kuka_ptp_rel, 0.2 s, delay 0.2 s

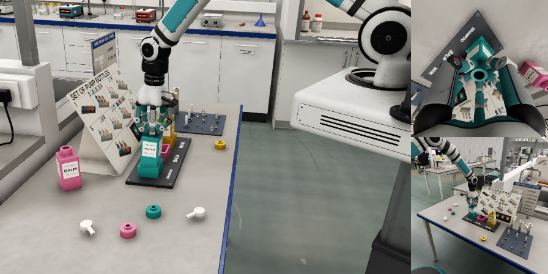R joints -13 53 88 5 38 -17, 644 154 154, 2 6 -100, 89 45 4, 25, tips 0 -21 146, 19 -7 146, 11 16 146, -12 17 146, -19 -6 146. Torso joints 868. Base. Camera -153 900 633, 56 -71 -42, -77 -63 4

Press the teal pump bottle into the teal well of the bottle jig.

PTP_REL {A1 -0.13, A2 -0.06, A3 0.21, A4 -0.42, A5 -0.39, A6 0.37}
GRIP(9.9)
